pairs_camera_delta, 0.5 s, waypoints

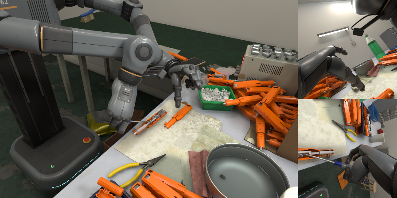R -98 69 593, -44 55 71, -5 77 -64, 0, tips 17 33 107, 25 56 109, 6 45 64, -14 43 56. L 129 -10 610, 27 90 -35, -34 42 84, 73, tips 33 14 121, 30 -110 121, 6 -40 65, -13 -38 59. Camera 1192, 2 -82 -57

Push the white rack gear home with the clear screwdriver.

R: position x=+0 y=-1 z=+2 rotation rx=-0.1 ry=-0.8 rz=+0.1 grip=-1 thumb thumb_x=+4 thumb_y=+12 thumb_z=-5 index index_x=-1 index_y=-15 index_z=-11 middle middle_x=+0 middle_y=+0 middle_z=+0 ring ring_x=+0 ring_y=-1 ring_z=+0 | L: position x=+0 y=+0 z=+0 rotation rx=+0.2 ry=-0.1 rz=-0.6 grip=+1 thumb thumb_x=+0 thumb_y=+0 thumb_z=+0 index index_x=+0 index_y=+0 index_z=+0 middle middle_x=+0 middle_y=+0 middle_z=+0 ring ring_x=+0 ring_y=+0 ring_z=+0
